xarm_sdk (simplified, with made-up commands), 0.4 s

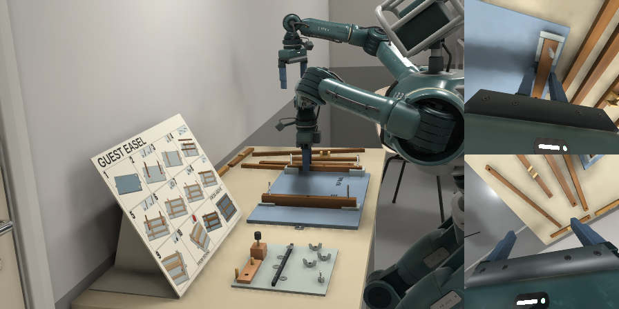R 481 -404 1053, -1 -1 -100, 42 91 -1, 110. L 400 -167 818, 0 0 -100, 0 -100 0, 30. Base. Camera 111 1533 1323, 29 -92 -26, -96 -29 -6
right.set_servo_cartesian([480.7, -403.9, 1052.9, -179.4, -0.1, 155.1])
right.set_gripper_position(850)
left.set_servo_cartesian([400.4, -167.0, 818.2, -179.9, 0.1, -0.2])
left.set_gripper_position(230)
base.move(0.0, 0.0, 0.0)

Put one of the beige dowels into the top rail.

left.set_servo_cartesian([400.3, -152.2, 858.3, -179.9, 0.1, -0.2])
left.set_gripper_position(183)
base.move(-0.2, 0.2, 0.0)
